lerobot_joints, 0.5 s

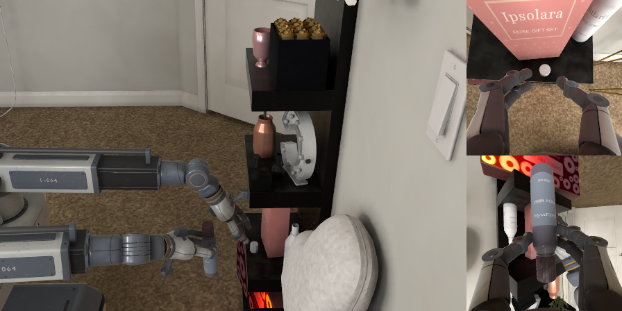R joints -9 85 15 51 -40 -153, 633 49 133, 63 61 -47, -70 71 -1, 31, tips 0 -24 145, 12 25 146, -12 24 146. L joints 0 88 137 0 -56 89, 736 171 66, 53 0 -85, 0 -100 0, 39, tips 0 28 145, 12 -27 146, -12 -28 147. Torso joints 186. Camera 677 -922 967, 2 86 -50, 100 -2 0
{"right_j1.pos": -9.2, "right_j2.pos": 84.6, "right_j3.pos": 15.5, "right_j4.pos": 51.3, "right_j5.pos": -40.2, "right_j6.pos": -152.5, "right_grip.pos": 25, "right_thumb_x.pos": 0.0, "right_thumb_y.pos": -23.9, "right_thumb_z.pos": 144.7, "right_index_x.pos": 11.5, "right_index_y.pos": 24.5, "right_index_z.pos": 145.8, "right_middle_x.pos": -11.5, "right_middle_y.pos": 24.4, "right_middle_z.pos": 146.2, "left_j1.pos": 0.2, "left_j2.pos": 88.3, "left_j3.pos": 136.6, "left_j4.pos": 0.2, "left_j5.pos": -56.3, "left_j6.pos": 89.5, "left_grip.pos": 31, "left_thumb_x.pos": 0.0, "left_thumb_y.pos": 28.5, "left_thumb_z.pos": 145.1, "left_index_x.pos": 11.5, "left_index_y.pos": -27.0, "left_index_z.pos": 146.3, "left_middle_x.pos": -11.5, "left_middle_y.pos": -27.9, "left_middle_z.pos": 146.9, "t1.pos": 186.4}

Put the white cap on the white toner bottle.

{"right_j1.pos": -9.2, "right_j2.pos": 84.6, "right_j3.pos": 15.4, "right_j4.pos": 51.3, "right_j5.pos": -40.2, "right_j6.pos": -152.5, "right_grip.pos": 13, "right_thumb_x.pos": 0.0, "right_thumb_y.pos": 0.2, "right_thumb_z.pos": 134.6, "right_index_x.pos": 11.5, "right_index_y.pos": 5.6, "right_index_z.pos": 139.5, "right_middle_x.pos": -11.5, "right_middle_y.pos": 4.5, "right_middle_z.pos": 139.1, "left_j1.pos": -0.9, "left_j2.pos": 85.5, "left_j3.pos": 174.9, "left_j4.pos": -2.9, "left_j5.pos": -57.5, "left_j6.pos": 95.7, "left_grip.pos": 31, "left_thumb_x.pos": 0.0, "left_thumb_y.pos": 27.9, "left_thumb_z.pos": 145.1, "left_index_x.pos": 11.5, "left_index_y.pos": -26.8, "left_index_z.pos": 146.3, "left_middle_x.pos": -11.5, "left_middle_y.pos": -27.7, "left_middle_z.pos": 146.8, "t1.pos": 186.5}
